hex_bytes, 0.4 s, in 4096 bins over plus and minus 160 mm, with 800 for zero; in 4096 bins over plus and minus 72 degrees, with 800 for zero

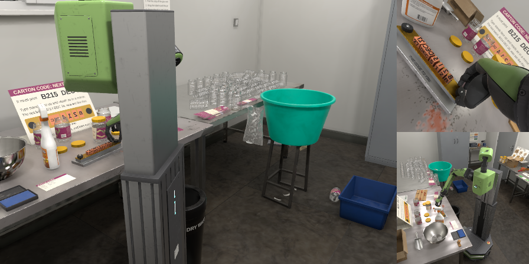R -405 566 1514, -2 99 11, -97 -4 24, 25, tips 15 27 124, 24 67 126, 6 66 125, -10 40 62. Base. Camera 614, 0 33 94, 100 1 0

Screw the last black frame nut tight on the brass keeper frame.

7FD7F47FC7937A769DBE4800800800800800800800800800800804810800800800
